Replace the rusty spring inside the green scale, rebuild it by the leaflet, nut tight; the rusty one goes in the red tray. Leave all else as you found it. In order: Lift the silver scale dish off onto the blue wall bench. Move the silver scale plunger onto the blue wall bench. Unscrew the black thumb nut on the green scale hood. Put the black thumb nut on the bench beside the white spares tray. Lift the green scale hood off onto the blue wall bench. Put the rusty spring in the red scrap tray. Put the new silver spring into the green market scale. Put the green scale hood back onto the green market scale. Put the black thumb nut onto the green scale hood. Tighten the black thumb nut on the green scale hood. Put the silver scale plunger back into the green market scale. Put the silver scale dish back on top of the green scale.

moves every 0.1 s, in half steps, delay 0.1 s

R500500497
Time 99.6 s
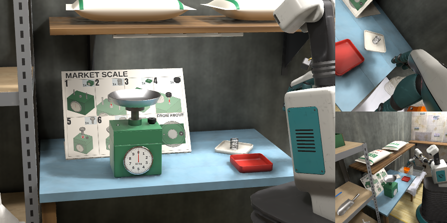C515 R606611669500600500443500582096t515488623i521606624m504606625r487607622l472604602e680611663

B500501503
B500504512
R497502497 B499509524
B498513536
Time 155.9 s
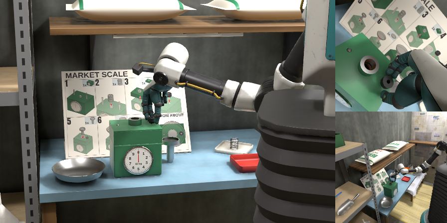C515 R492614659499600499477501597033t515523624i524571625m506571625r490541562l478540556e567585600

R502500499500620497500r500500502
R500500497500610497500r500500502l500500501
R502500499502590499500r500500502
R504500499500574500500r500500502
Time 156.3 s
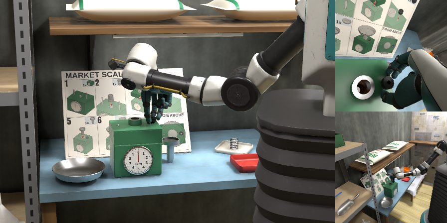C515 R491614658499600500556501583033t515522624i524571625m507571625r490541564l478540558e547572598

R504502499500568500500l501499501
R504500499499552498500
R504500499499526498500
hold
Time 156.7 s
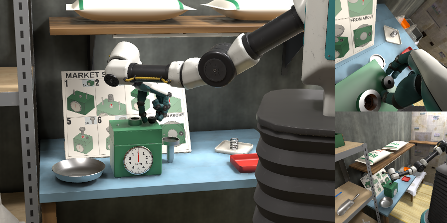C515 R491614658500600500585500553033t515522624i524571625m507571625r490541566l479539559e537560600

hold
hold
R506500500500498500500t500512500i500488500m500489500
R504502499500496500500t501506499i500497500m500498500
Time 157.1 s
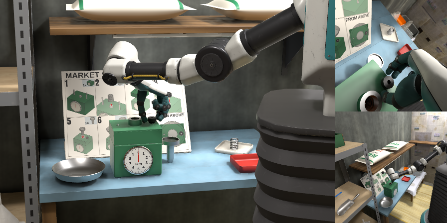C515 R491614658500600500585500552029t515525625i524569626m507569625r490541566l479539559e537560600

R504502499t500504500i500497500m500497500
R504502499498496501500t500503499i499496499m500499499
R506500500498488501500t501512497i499490498m499493498r500500498l500500499
R506502500500474500500t502521493i498487496m499489496r500500497l500500497
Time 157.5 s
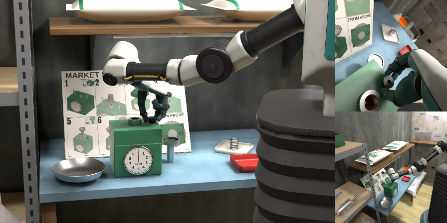C515 R491614658500600500583500557021t515529624i524565626m506565625r490541566l479539559e539562600

R504502502500452500500t502518495i498489497m500492498
R504502502500430500500r500500497l501501497
R507502502501418502500t501518495i499489497m500493498r500500497l501501498
R505502503500404503500t501520493i499488496m500492496l501501498
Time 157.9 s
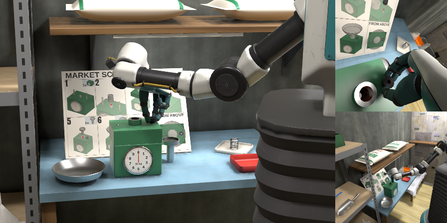C515 R492614658500600500549500587019t516530624i524565626m506563625r490540562l479540555e551576597

R504502505498388501500t501521492i498487496m499491496r500500497l500500498
R504502505500380500500t501523492i497486496m499490496l500500498
R504502505500378500500t502524491r500501497l500500498
R502502506500378500500l500501498
